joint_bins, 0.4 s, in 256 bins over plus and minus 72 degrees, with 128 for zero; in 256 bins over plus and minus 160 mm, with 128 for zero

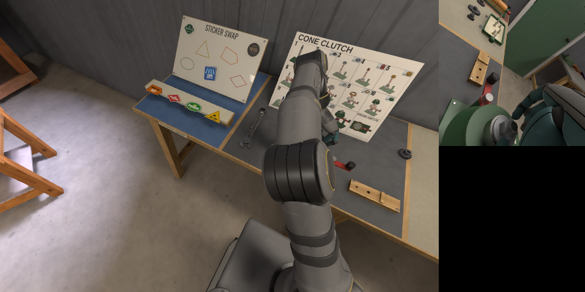R joints 116 -43 121 77 4 100 122, 440 112 988, 0 -1 -100, -43 -90 1, 18, tips 14 17 91, 14 60 92, 6 36 58. Torso joints 500. Base. Camera 1 195 1459, 48 28 -83, 50 -87 0

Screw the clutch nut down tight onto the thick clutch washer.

113 141 127 146 111 105 108 57 128 129 128 128 128 128 128 129 129 128 128 128 128
